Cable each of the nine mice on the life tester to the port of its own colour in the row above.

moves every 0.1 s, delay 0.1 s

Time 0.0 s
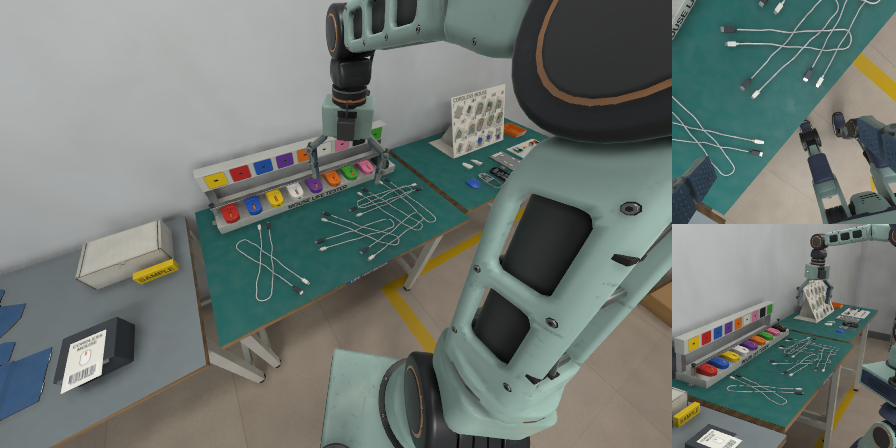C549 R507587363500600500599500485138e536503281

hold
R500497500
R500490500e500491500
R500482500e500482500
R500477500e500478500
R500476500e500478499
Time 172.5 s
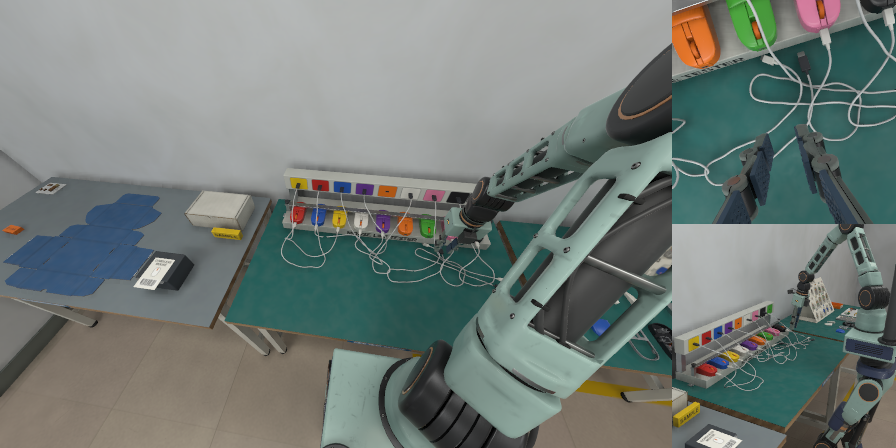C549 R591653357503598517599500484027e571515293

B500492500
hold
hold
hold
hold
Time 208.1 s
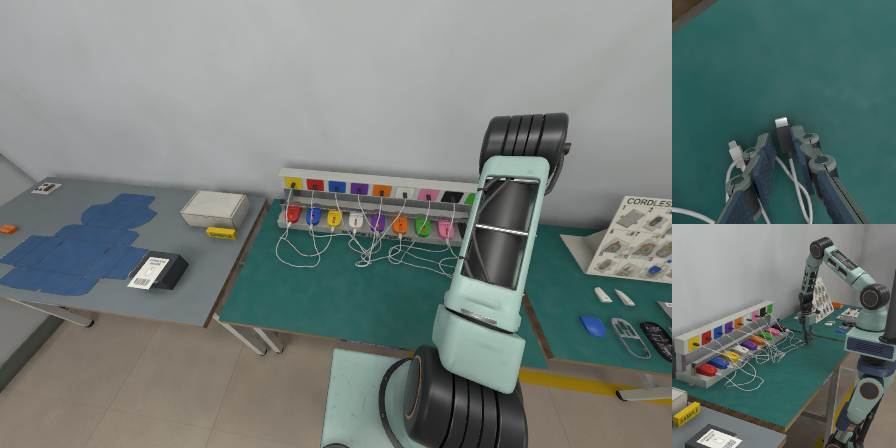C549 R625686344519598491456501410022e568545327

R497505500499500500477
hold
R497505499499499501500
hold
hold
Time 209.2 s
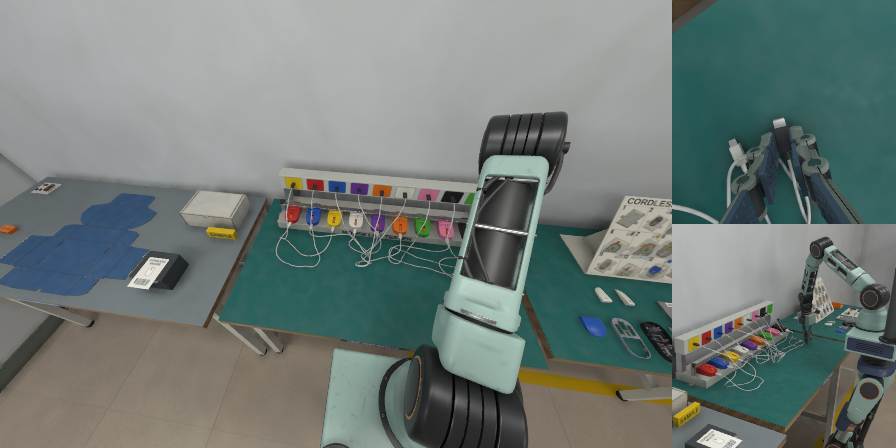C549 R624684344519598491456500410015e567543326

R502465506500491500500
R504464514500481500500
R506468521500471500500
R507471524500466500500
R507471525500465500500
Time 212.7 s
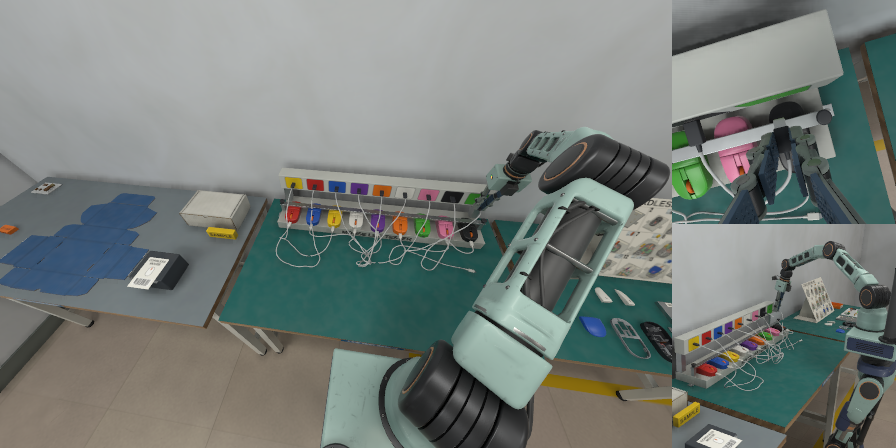C549 R637647400503598521599500485015e591549315

hold
hold
hold
hold
hold
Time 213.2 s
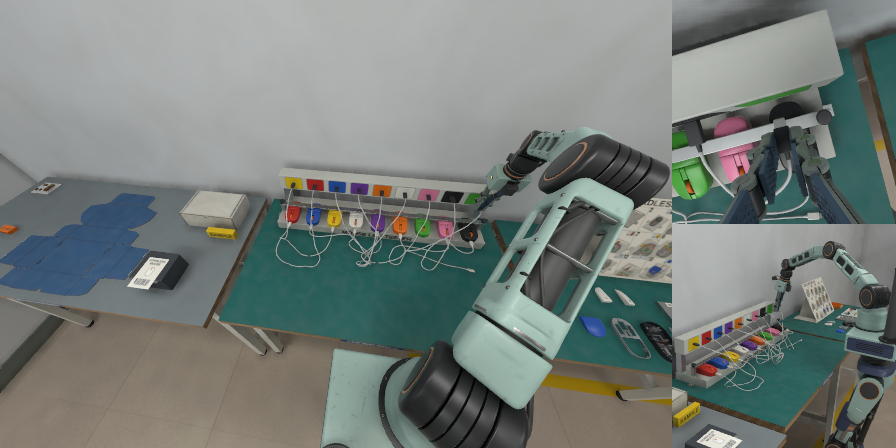C549 R637647400503598521599500485015e591549315

hold
hold
hold
hold
hold
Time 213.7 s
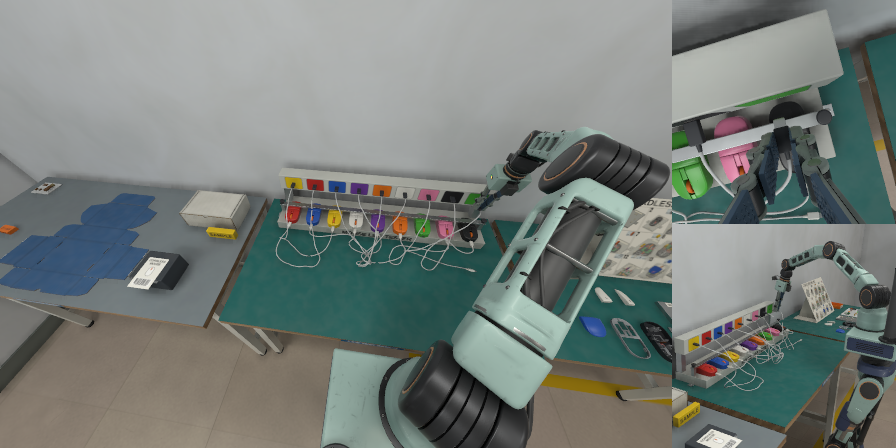C549 R637647400503598521599500485015e591549315

hold
hold
hold
hold
hold
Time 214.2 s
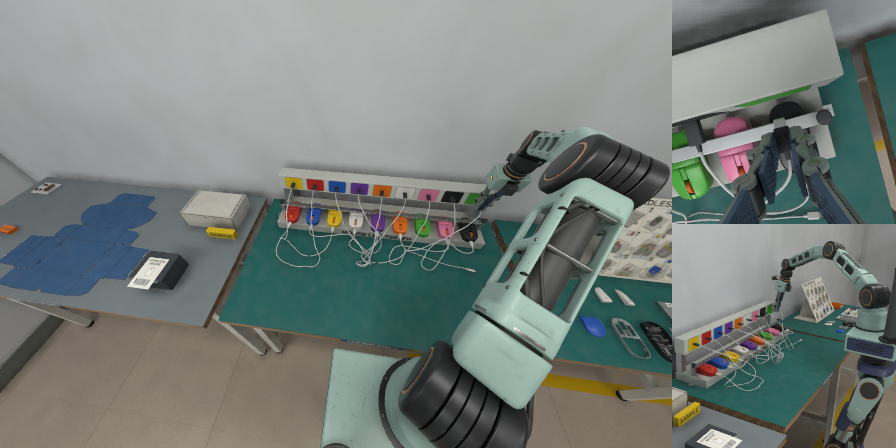C549 R637647400503598521599500485015e591549315

hold
hold
hold
hold
hold
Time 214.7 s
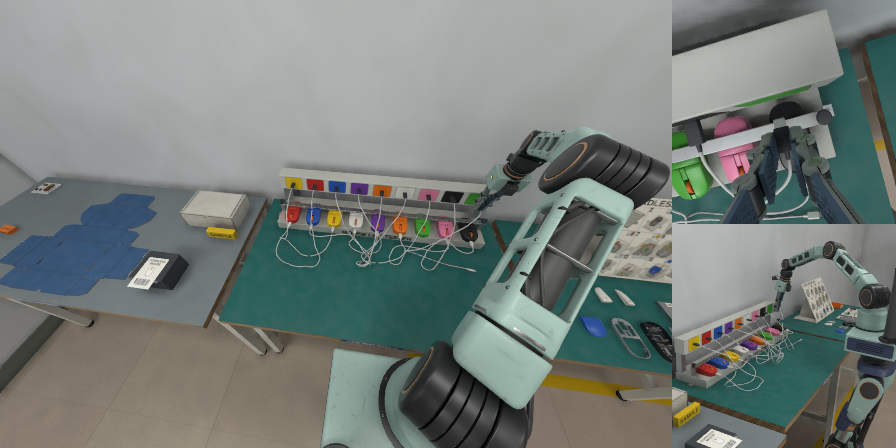C549 R637647400503598521599500485015e591549315

hold
hold
hold
hold
hold
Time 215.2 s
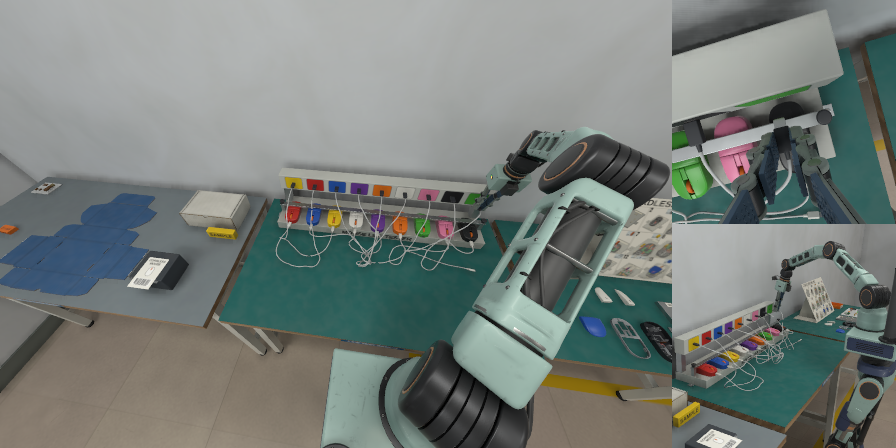C549 R637647400503598521599500485015e591549315

hold
hold
hold
hold
hold
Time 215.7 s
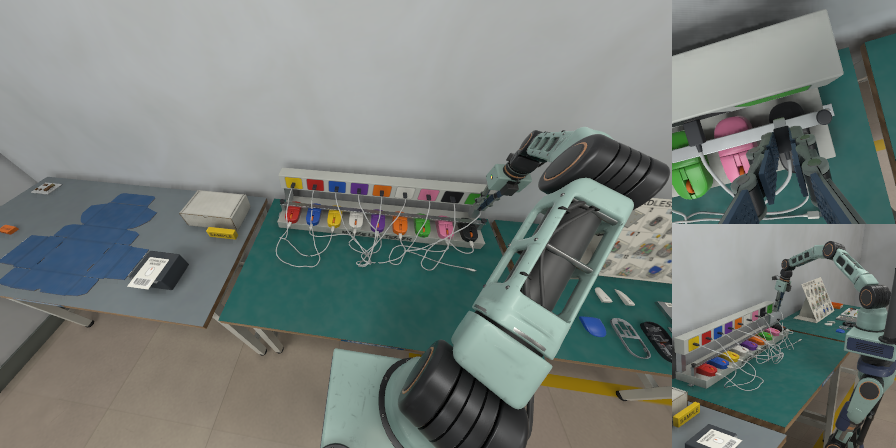C549 R637647400503598521599500485015e591549315

hold
hold
hold
hold
hold
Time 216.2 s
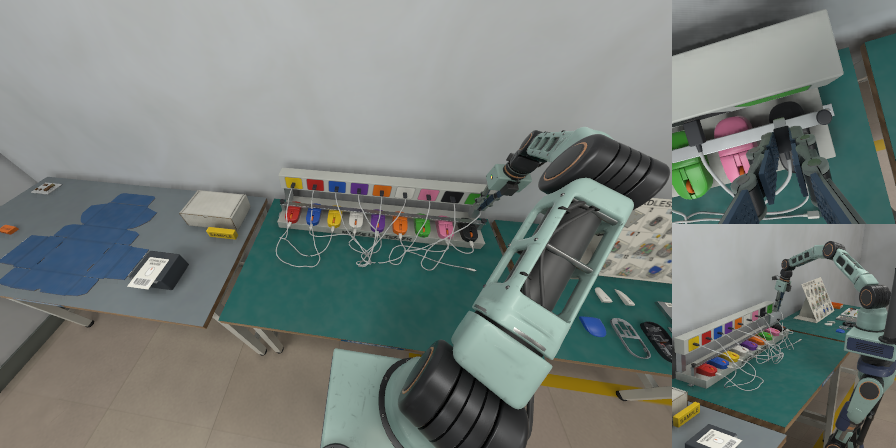C549 R637647400503598521599500485015e591549315

hold
hold
hold
hold
hold
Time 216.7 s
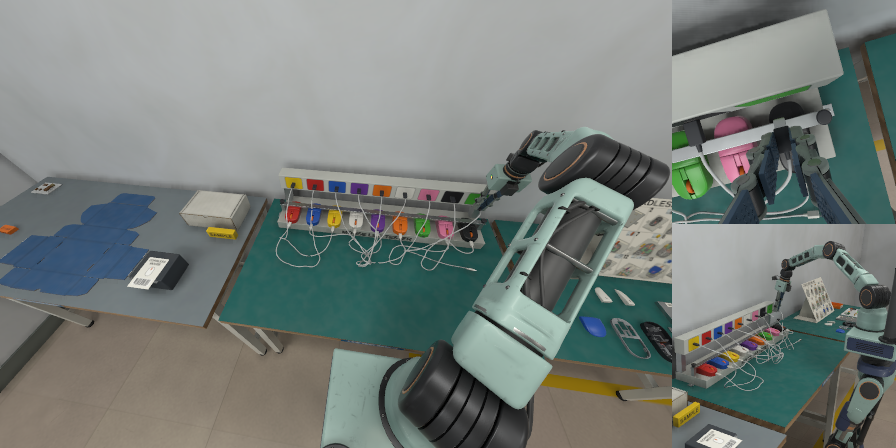C549 R637647400503598521599500485015e591549315

hold
hold
hold
hold
hold
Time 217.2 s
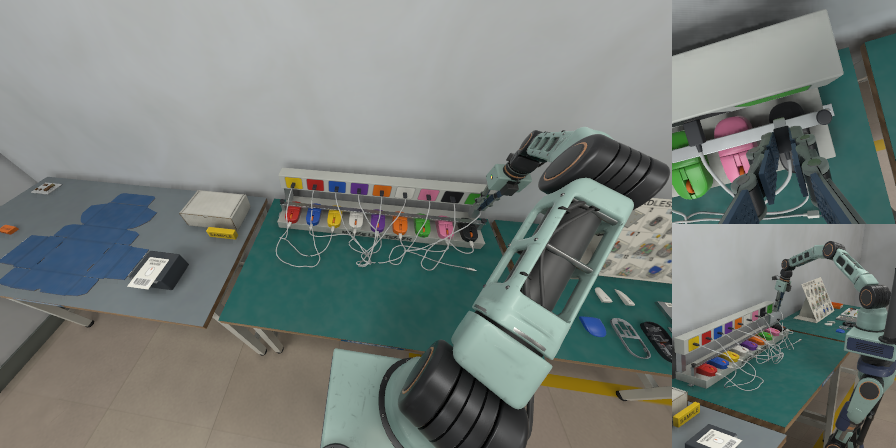C549 R637647400503598521599500485015e591549315

hold
hold
hold
hold
hold
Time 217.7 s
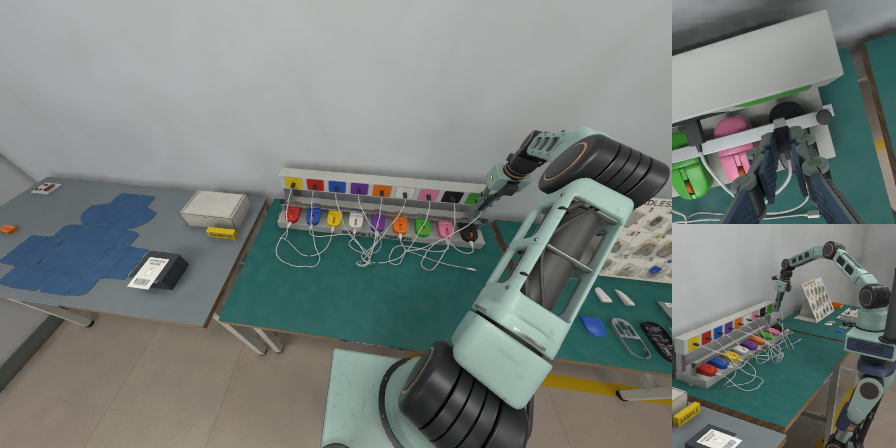C549 R637647400503598521599500485015e591549315

hold
hold
hold
hold
hold
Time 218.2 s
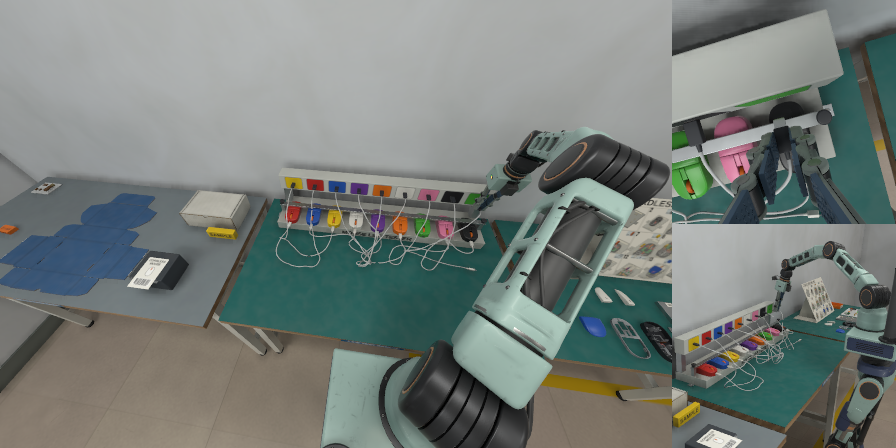C549 R637647400503598521599500485015e591549315

hold
hold
hold
hold
R501499503502500500500
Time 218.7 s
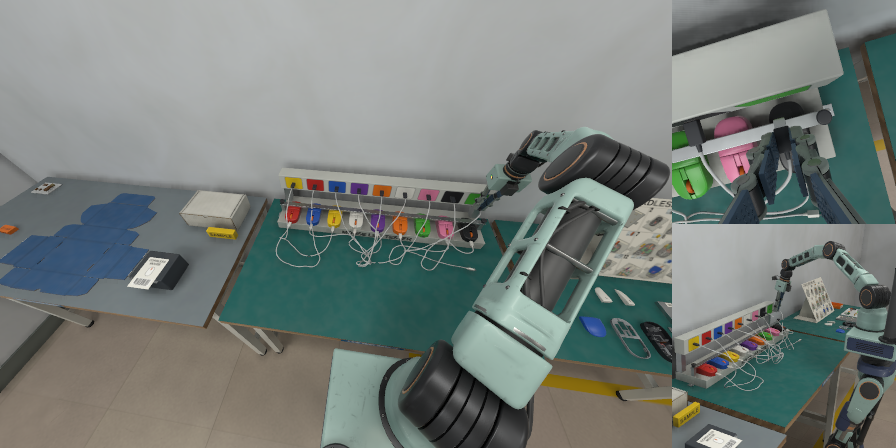C549 R637647400503598521599500485015e591549315

R502499506504500500500
R503499507505500500500
R503499508504500499500
R502499508
R501500508501500500500
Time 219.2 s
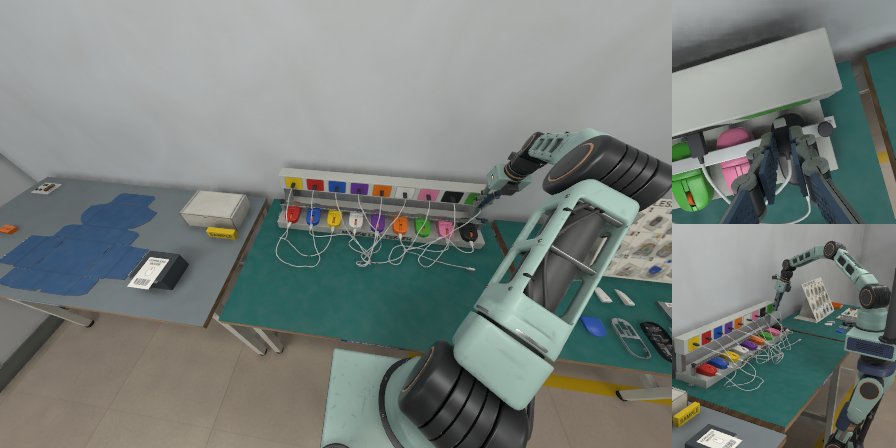C549 R638646404504596527599500485015e592550314

R502500508501500500500
R502500509
R501500510502500499500
R502500512
R502499513
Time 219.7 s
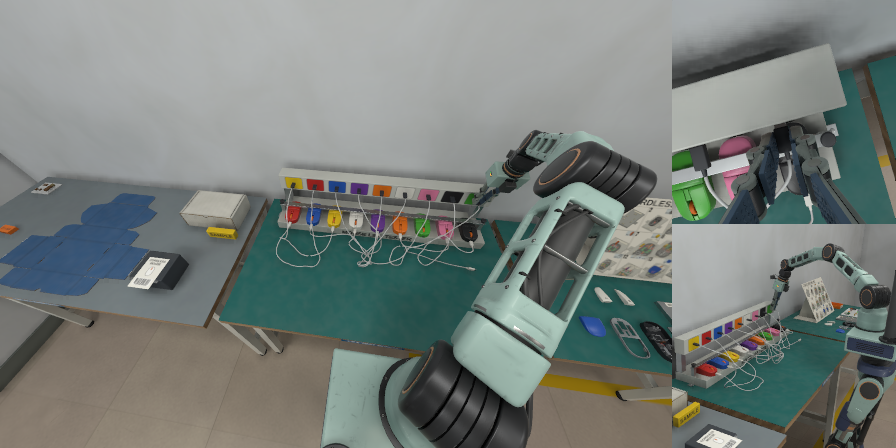C549 R638647408504596528599500485015e592553317

R502499512502500500500
R502499512
hold
R501500508
R501500505502500499500
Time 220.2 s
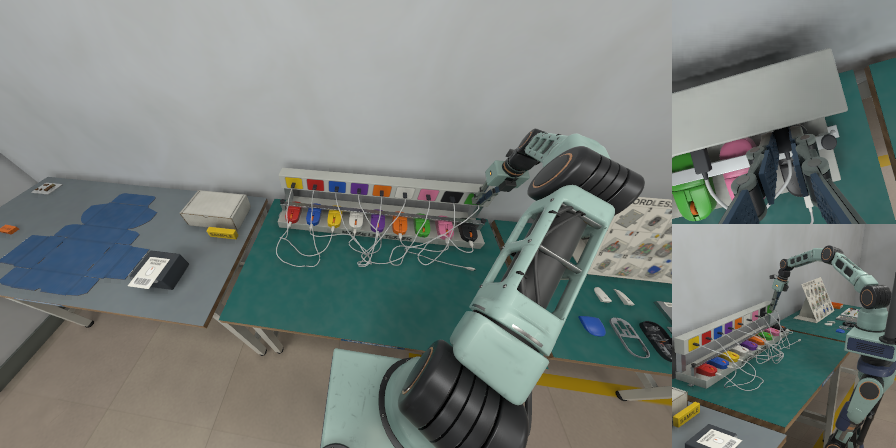C549 R639647408503596527599501486015e593555318

R500500501
R499500498500501500500
R499499497
hold
hold
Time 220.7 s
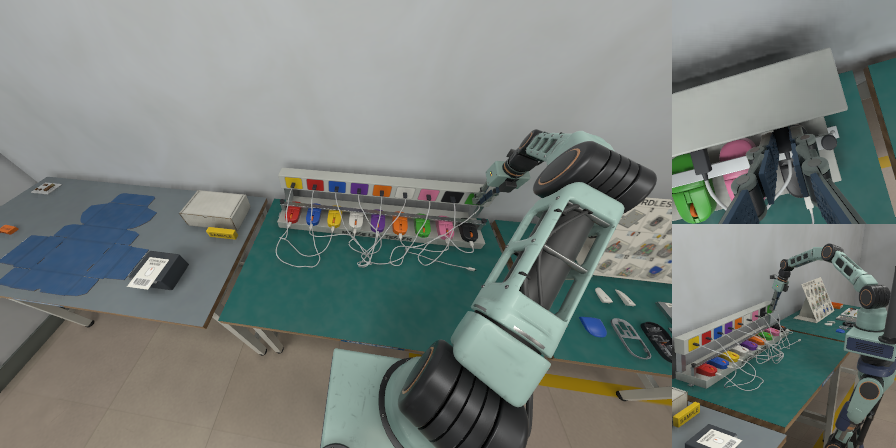C549 R638647407504596528599500485015e592553316

R499500498499499500511
hold
R500499499500500500500
hold
R500499499
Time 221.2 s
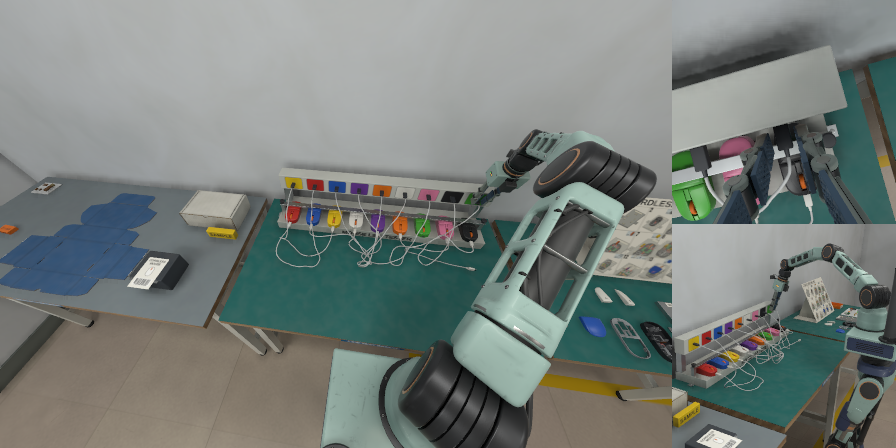C549 R638646407504596527599500486026e592552316

R499495498
R499489496500500500497
R499483490500502500500
R498481482500506500500
R495487469500511500500
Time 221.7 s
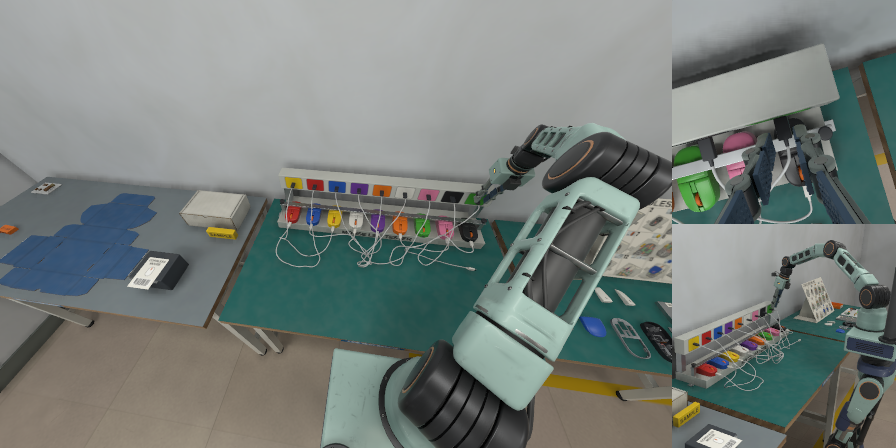C549 R638640402505596527598500481023e590545312

R492497460499516500500
R492502454499520500500
R492504454499521501500
R492508456499524501500
R492513460498528501500
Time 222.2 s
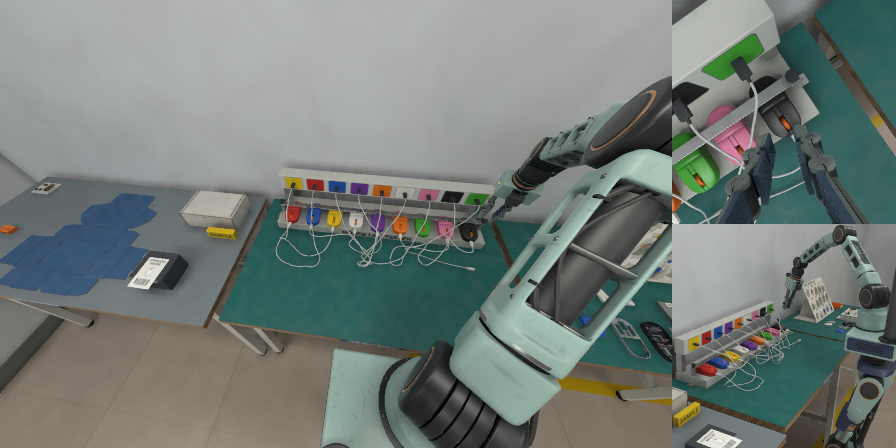C549 R634641379515596524585500447023e581526302

R492517466497530502500
R494519472497531502500e484499511
R496521479497532502500
R496523483497532503500
R495524487498532503500
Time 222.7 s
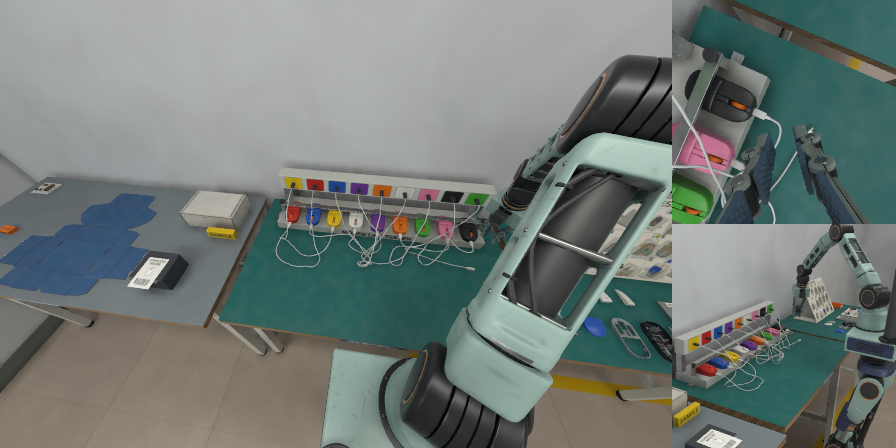C549 R631651364521597510541500409023e572526308

R496524488499531503500
R496525488499530503500
R496526490499529503500
R497527493499525502500
R498526495500520501500
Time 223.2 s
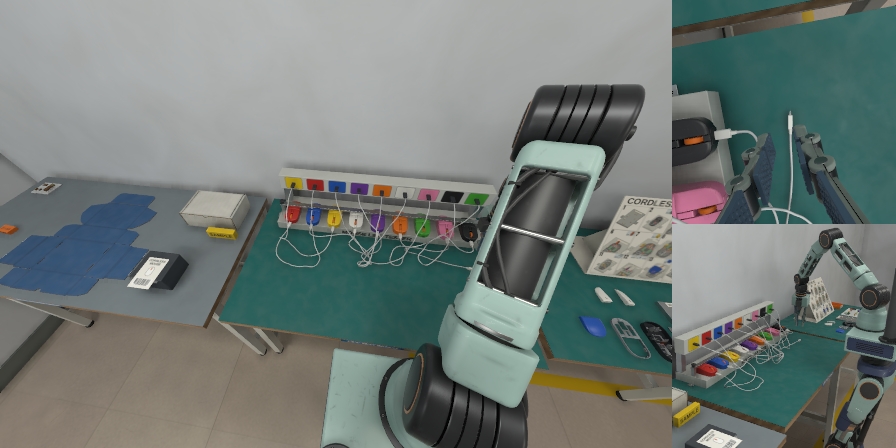C549 R628665359517598497487500401023e569535319

R499521497500513500500
R500514498500507500500
R500507500500503500500
R500502500
hold
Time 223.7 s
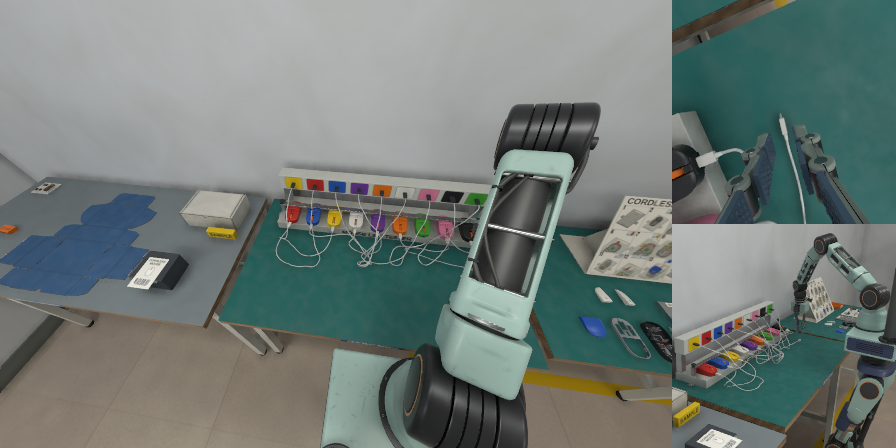C549 R628672358517598495474500404023e570540322

hold
R501505498500500500486
R502511496
R504515494500501500500
R505517494
R505518494500501500500
